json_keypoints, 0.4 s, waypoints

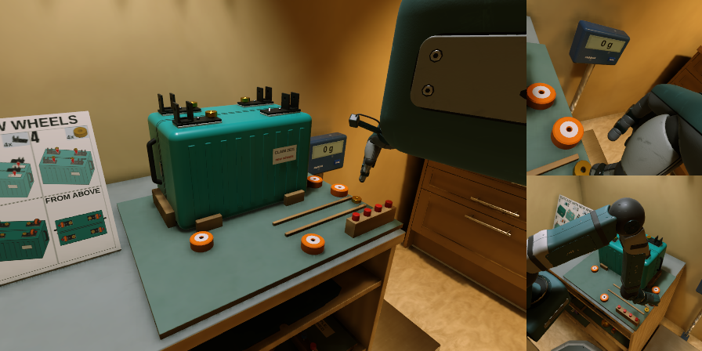R 415 -315 99, 19 11 -98, 49 -87 0, 19, tips 15 23 124, 15 71 126, 6 43 74. Base. Camera 57 334 399, 69 -60 -41, -65 -76 1
{"arm": {"points": [392.3, -327.7, 216.5, 405.8, -297.6, 99.5, 424.8, -331.8, 99.5], "thumb": [14.6, 22.9, 124.2], "index": [15.1, 70.6, 125.6], "middle": [6.2, 43.3, 74.4]}, "base": [0.0, 0.0, 0.000]}

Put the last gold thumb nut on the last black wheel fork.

{"arm": {"points": [389.4, -329.8, 181.1, 402.6, -300.0, 64.0, 421.5, -334.5, 63.9], "thumb": [14.5, 22.7, 124.6], "index": [15.0, 70.9, 125.6], "middle": [6.1, 43.5, 73.6]}}
